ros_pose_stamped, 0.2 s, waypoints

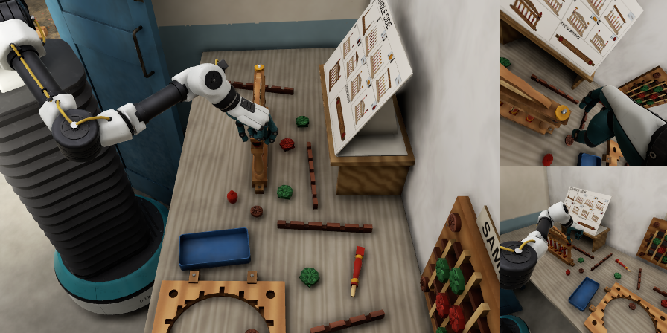R 439 -573 231, 0 0 -100, 79 -62 0, 44, tips 15 18 125, 23 76 126, 6 77 125, -10 40 66, -21 39 59. Base. Camera 13 -1303 1024, 33 60 -73, 84 -54 -6
pose: {position: {x: 0.4389, y: -0.5726, z: 0.2309}, orientation: {x: -0.900, y: -0.437, z: 0.001, w: 0.001}}
gripper: {position: 0.0437}
thumb: {thumb_x: 0.0152, thumb_y: 0.0177, thumb_z: 0.1248}
index: {index_x: 0.0234, index_y: 0.0764, index_z: 0.1257}
middle: {middle_x: 0.0058, middle_y: 0.0765, middle_z: 0.1254}
ring: {ring_x: -0.0096, ring_y: 0.0401, ring_z: 0.0656}
little: {little_x: -0.0214, little_y: 0.0389, little_z: 0.0593}
base: {forward: 0.0000, left: 0.0000, turn_left: 0.000}

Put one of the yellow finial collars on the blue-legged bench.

pose: {position: {x: 0.4551, y: -0.5473, z: 0.2459}, orientation: {x: -0.886, y: -0.463, z: 0.000, w: 0.000}}
gripper: {position: 0.0440}
thumb: {thumb_x: 0.0149, thumb_y: 0.0168, thumb_z: 0.1248}
index: {index_x: 0.0244, index_y: 0.0766, index_z: 0.1257}
ring: {ring_x: -0.0096, ring_y: 0.0410, ring_z: 0.0660}
little: {little_x: -0.0212, little_y: 0.0391, little_z: 0.0585}
